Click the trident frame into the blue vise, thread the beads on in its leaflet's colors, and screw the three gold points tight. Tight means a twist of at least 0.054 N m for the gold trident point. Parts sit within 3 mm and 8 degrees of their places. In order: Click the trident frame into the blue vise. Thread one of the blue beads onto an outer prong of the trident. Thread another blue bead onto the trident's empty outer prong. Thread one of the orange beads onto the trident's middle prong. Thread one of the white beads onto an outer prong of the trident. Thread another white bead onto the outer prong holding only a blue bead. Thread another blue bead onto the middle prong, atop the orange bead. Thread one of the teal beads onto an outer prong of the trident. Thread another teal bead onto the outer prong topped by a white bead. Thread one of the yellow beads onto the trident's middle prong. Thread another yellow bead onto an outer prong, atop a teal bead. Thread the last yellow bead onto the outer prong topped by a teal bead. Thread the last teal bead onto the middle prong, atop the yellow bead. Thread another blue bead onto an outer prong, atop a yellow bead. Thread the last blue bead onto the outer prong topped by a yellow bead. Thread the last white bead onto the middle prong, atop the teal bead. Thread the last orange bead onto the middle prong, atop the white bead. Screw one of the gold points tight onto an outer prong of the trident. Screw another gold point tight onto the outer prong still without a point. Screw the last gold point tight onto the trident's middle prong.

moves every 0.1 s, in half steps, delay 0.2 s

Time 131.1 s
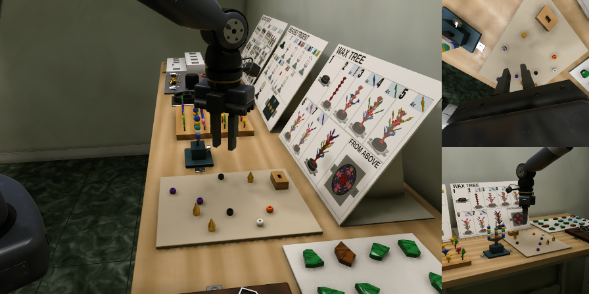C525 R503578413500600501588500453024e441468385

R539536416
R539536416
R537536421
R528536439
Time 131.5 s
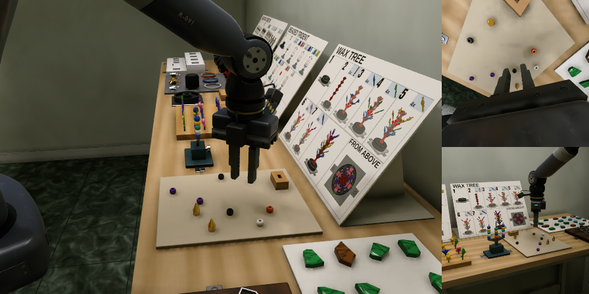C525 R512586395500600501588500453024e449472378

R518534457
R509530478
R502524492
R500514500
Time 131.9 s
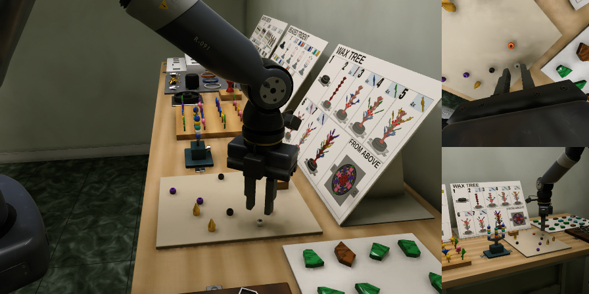C525 R518594383501600500588500453024e457477373

R498504500
hold
hold
R498508500
R498516500
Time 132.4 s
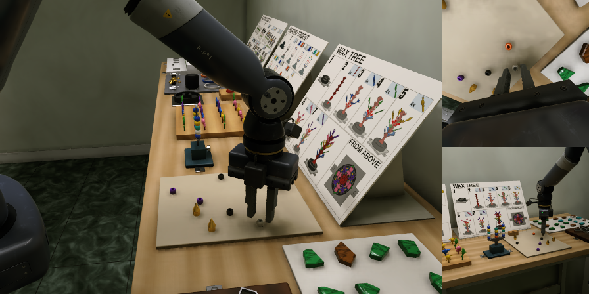C525 R518597382501600500588499453024e459479373

R498520500
R498516500
R498508498
R500502498
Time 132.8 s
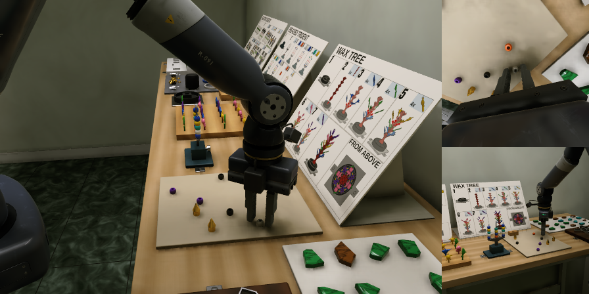C525 R518600382501600500588499453024e460481373

hold
R498500500502500500476
hold
R498498498500500500500
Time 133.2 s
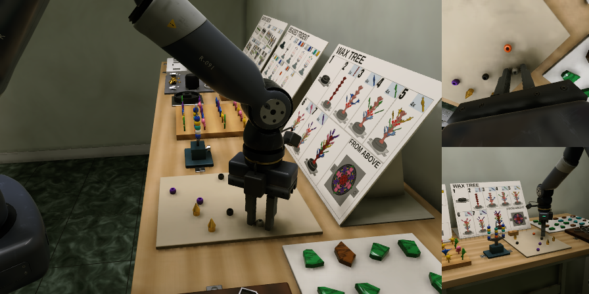C525 R518602382501600500588499453024e461481373

hold
R500498500
hold
hold
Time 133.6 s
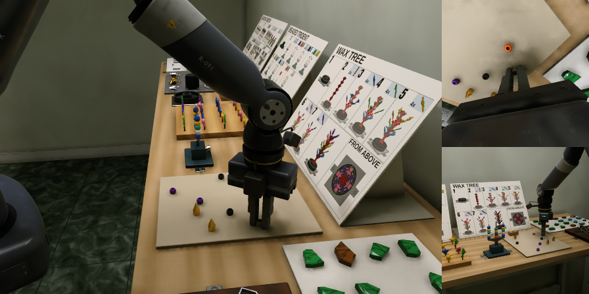C525 R518602382501600501588500453012e461481373

hold
R498488500
R496476504
R487464525
R478454547
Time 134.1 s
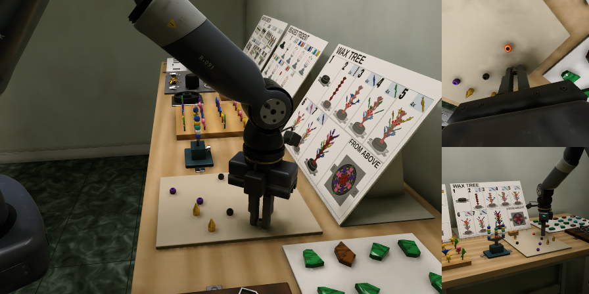C525 R518601382501600501588500453012e460481373

R469454567
R463456579
R461458586
R461458584
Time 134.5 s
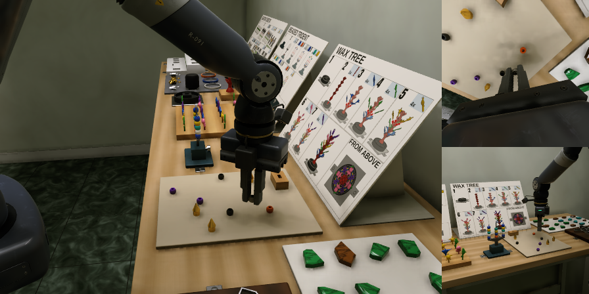C525 R514592392501600500588499453012e454476377

R461458584
R461458584
R461458586500500500500
R461458584
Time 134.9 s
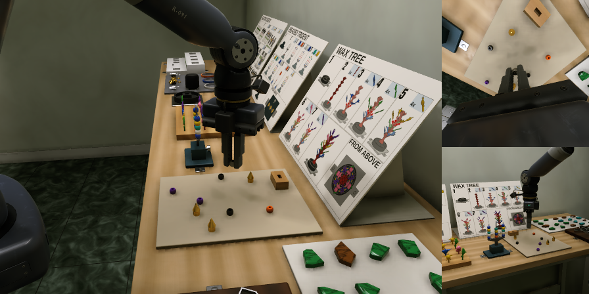C525 R505583411501600500588499453012e445471384

R463458583
R463458583
R461458586
R461460584
